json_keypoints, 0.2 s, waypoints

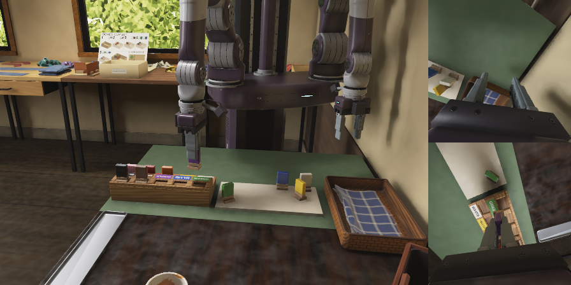R 317 -341 144, 1 1 -100, 86 -51 0, 12. L 276 160 146, 0 0 -100, 5 100 0, 50. Base. Camera 1214 -479 525, -91 20 -36, 21 98 0
{"right": {"points": [316.2, -342.1, 264.4, 303.1, -332.7, 144.4, 330.8, -349.1, 144.4]}, "left": {"points": [276.5, 159.9, 266.4, 277.8, 195.0, 146.4, 274.3, 125.0, 146.3]}, "base": [0.0, 0.0, 0.000]}

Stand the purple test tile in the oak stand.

{"right": {"points": [309.2, -384.8, 262.3, 296.2, -379.7, 142.3, 322.4, -391.4, 142.4]}, "left": {"points": [276.7, 160.0, 266.3, 278.0, 195.2, 146.3, 274.5, 125.3, 146.2]}, "base": [0.2, 0.0, 0.000]}
